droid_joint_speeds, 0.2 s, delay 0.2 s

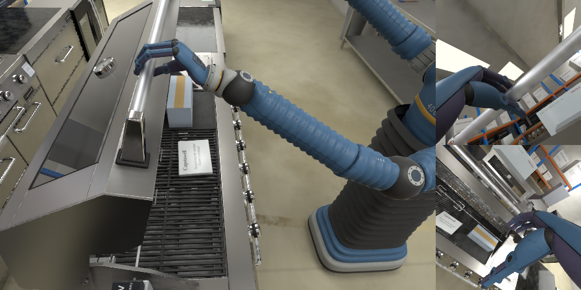R joints 123 30 -74 54 79 -98 23, 837 -312 1642, 0 0 -100, 100 0 0, 116, tips 15 -27 139, 23 111 142, 6 111 142, -11 112 137. L joints 90 21 -55 50 -29 -21 85, 1167 251 1524, 98 0 -22, -22 -1 -98, 14, tips 15 -11 147, 25 -41 139, 6 -40 138, -10 -44 138. Torso joints 437. Camera 1025 826 1847, -5 -70 -71, -100 5 2

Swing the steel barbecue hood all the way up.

[-0.01, 0.02, 0.00, 0.05, 0.00, 0.00, 0.02, 0.00, 0.000, 0.000, 0.000, 0.000, 0.000, 0.000, 0.000, 0.000, 0.000, 0.000, 0.000, 0.000, 0.16, -0.40, 0.43, -0.84, -0.80, 0.42, 0.36, 1.00, 0.000, 0.000, 0.000, 0.000, 0.000, 0.000, 0.000, 0.000, 0.000, 0.000, 0.000, 0.000, 0.010]
